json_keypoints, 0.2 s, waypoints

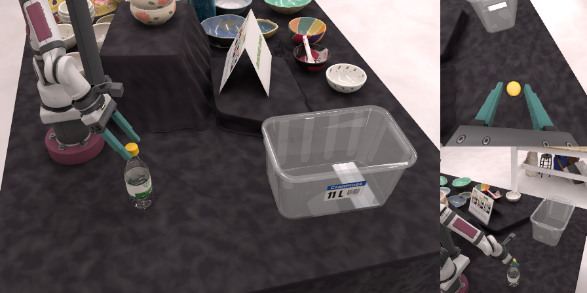R 280 177 217, 16 46 -88, 90 -43 -6, 46. Camera 1092 224 966, -70 15 -69, 22 98 -1
{"arm": {"points": [260.5, 122.1, 322.1, 249.9, 191.0, 219.0, 309.9, 162.4, 215.2]}}

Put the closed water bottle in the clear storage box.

{"arm": {"points": [255.1, 108.0, 309.3, 248.4, 187.6, 213.8, 311.0, 165.0, 213.8]}}
